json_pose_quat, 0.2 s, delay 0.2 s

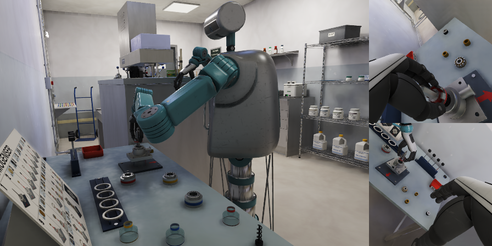R 332 -228 348, 0 0 -100, 70 71 0, 96, tips 15 -12 123, 21 106 124, 4 106 125. L 444 157 136, 0 1 -100, -81 59 0, 31, tips 15 -23 124, 24 -68 126, 6 -69 125. Base. Camera -109 1109 393, 32 -93 -18, -95 -32 -3
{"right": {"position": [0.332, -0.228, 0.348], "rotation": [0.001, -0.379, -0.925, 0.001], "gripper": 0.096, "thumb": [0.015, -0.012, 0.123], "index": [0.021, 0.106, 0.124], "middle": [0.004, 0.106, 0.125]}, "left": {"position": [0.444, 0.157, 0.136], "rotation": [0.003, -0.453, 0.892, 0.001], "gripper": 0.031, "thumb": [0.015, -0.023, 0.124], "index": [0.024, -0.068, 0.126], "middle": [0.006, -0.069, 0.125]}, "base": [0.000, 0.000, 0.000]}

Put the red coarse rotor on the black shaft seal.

{"left": {"position": [0.443, 0.157, 0.114], "rotation": [0.004, -0.452, 0.892, 0.002], "gripper": 0.016, "thumb": [0.017, -0.033, 0.122], "index": [0.023, -0.062, 0.124], "middle": [0.006, -0.065, 0.124]}}
